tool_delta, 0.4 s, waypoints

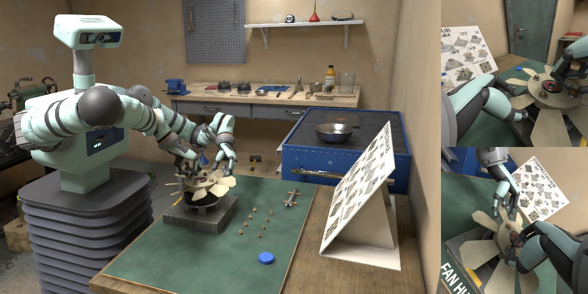R -113 444 1027, 0 100 1, 98 0 -18, 0, tips 15 30 90, 15 48 91, 5 38 53. L -22 463 1073, -46 76 -45, -70 0 71, 19, tips 13 -17 105, 13 -61 106, 5 -36 63. Base. Camera 583, -1 32 95, 100 4 0

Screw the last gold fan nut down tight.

R500500500499499526499t500506497i501494497m500500500 L499500500500500500484t499496499i499504500m500500500 B500500500
